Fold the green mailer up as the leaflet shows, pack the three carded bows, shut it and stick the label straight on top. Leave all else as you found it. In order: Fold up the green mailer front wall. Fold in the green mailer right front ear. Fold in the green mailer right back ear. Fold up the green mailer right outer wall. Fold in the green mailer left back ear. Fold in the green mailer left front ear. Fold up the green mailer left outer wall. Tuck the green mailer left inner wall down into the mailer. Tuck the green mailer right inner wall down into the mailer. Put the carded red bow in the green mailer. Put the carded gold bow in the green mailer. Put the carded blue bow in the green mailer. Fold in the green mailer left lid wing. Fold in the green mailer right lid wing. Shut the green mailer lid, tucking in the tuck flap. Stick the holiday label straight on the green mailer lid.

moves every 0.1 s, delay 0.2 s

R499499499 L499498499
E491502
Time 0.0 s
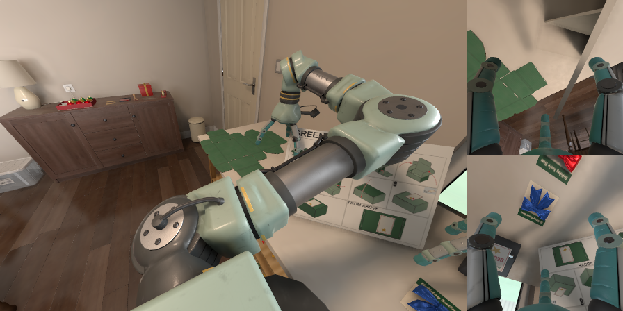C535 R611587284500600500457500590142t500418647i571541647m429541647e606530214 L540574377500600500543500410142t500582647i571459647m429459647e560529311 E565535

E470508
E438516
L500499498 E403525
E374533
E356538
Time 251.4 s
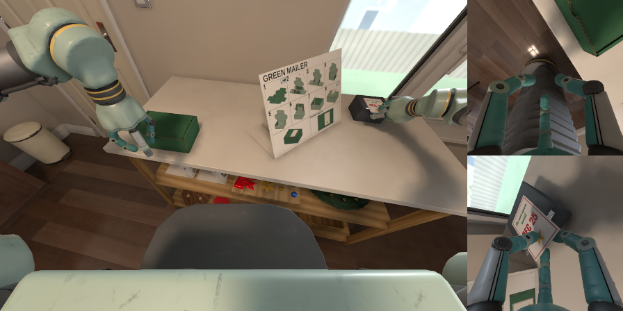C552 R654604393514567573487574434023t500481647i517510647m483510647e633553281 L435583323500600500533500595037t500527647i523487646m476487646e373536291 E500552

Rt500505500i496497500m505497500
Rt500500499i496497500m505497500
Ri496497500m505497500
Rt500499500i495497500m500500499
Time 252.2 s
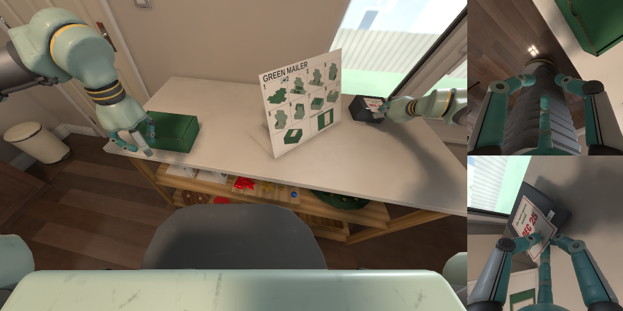C552 R654604393514567573487574434008t500484647i508505647m490506647e633553281 L435583323500600500533500595037t500527647i523487646m476487646e373536291 E500552

R498498499t500509495i491495494m511493494
Rt500509496i490494494m510494494
R498498498
R499498498t500507497i492497495m507497496
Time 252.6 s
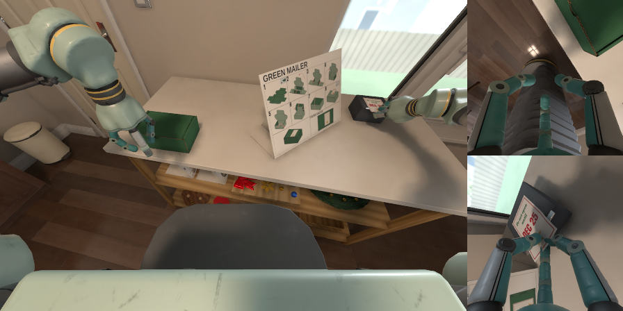C552 R654604393514567573487574435003t500485646i506503646m493503645e633553281 L435583323500600500533500595037t500527647i523487646m476487646e373536291 E500552

Rt500505498i495499497m504499498
R499498498
hold
hold
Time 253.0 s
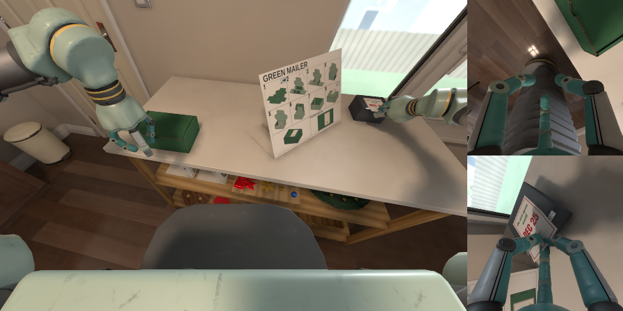C552 R654604393514567573487575435002t500486646i506502645m494503645e633553281 L435583323500600500533500595037t500527647i523487646m476487646e373536291 E500552

hold
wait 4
R498493498
R498486498e498492503
R498477498
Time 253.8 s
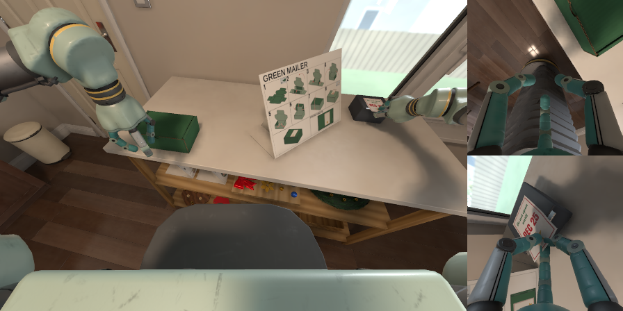C552 R654604393514567573487575435003t500485646i506502645m493503645e633553281 L435583323500600500533500595037t500527647i523487646m476487646e373536291 E500552

R498469496
R498464495
R498463494i494498497m506498497
R498463494t500504498i493497496m507497496
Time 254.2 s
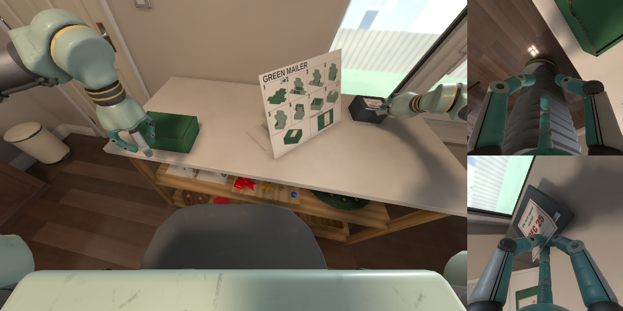C552 R654599392514567573487574434001t500488645i506502645m493503645e633550280 L435583323500600500533500595037t500527647i523487646m476487646e373536291 E500552

R498464493i491496496m508496496
R497463492t500505498i490496495
R498463492m509496496
R498469493m509496495
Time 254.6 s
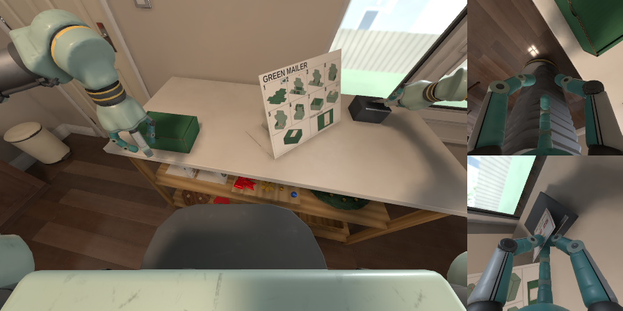C552 R653588391514567573487574434000t500489645i506502645m494503645e634546278 L435584323500600500533500595037t500527647i523487646m476487646e373536291 E500552

R498479495t500506498
Rt500506497i490496494
Rm509496495
Rm510496495
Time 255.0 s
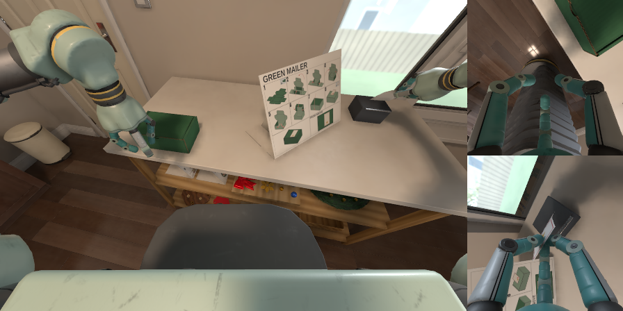C552 R653579389514567573487574434000t500489645i506502645m494502645e635543276 L435584323500600500533500595037t500527647i523487646m476487646e373536292 E500552

hold
R497498497
R487499490497498500500
R473499482493496500500
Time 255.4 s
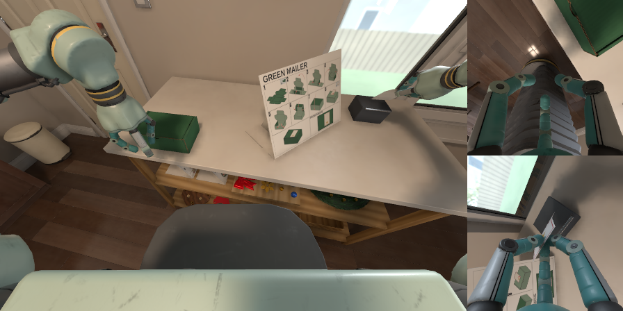C552 R653578389514567573487574434000t500489645i506502645m494502645e635543276 L435584323500600500533500595037t500527647i523487646m476487646e373536291 E500552

R455500471488493499500
R442500462485491499500
R434501456483490499500e503488487
R430501453482489499500
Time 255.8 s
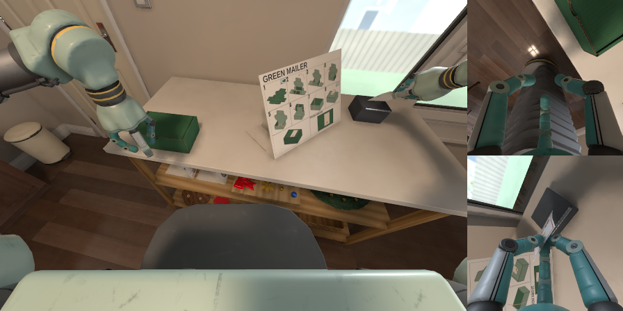C552 R646578385512571570490570430000t500489645i506502645m494502645e636542273 L435584323500600500533500595037t500527647i523487646m476487646e373536291 E500552

R428502452481488499500
R428502451481488499500
R428502452481488499500
R428502452480488499500
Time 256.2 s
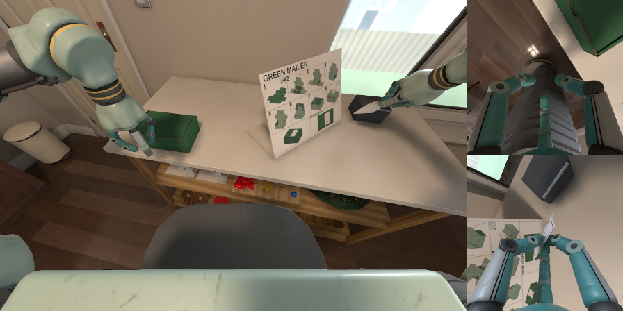C552 R625579370506582556500556417000t500489645i506502645m494502645e637538268 L435583323500600500532500595037t500527647i523487646m476487646e373536292 E500552

R427502452480488499500
R427502452480488499500e486478522
R427502452480488499500e483475525
R427502452481488499500
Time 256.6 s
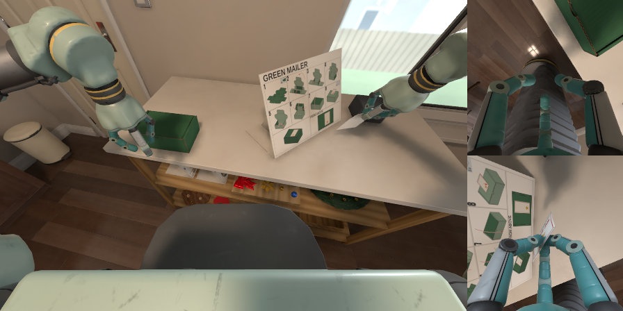C552 R603580355501592539512538408000t500489645i506502645m494502645e636534270 L435583323500600500533500595037t500527647i523487646m476487646e373536292 E500552

R427503452481488499500
R429503453481488499500
R435503457482489499500
R445503462484491499500
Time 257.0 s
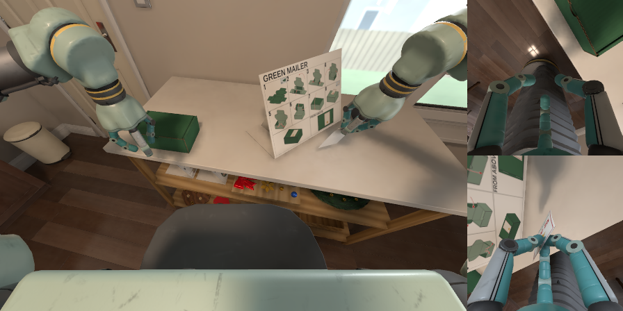C552 R580582339499598519524519405000t500489645i506502645m494502645e631527278 L435583323500600500533500595037t500527647i523487646m476487646e373536292 E500552

R462501474489494500500
hold
hold
hold
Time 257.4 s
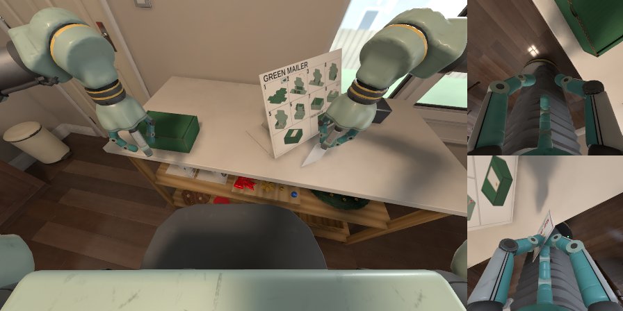C552 R562583326500600502535502406000t500489645i506502645m494502645e622522288 L435583323500600500533500595037t500527647i523487646m476487646e374536291 E500552

hold
R500499499
hold
hold
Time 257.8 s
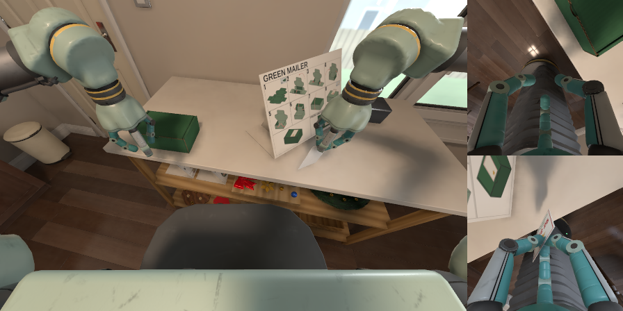C552 R560583325500600500536500407000t500489645i506502645m494502645e621522289 L435583323500600500533500595037t500527647i523487646m476487646e373536291 E500552

R500500499
hold
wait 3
B500502499
B500509498
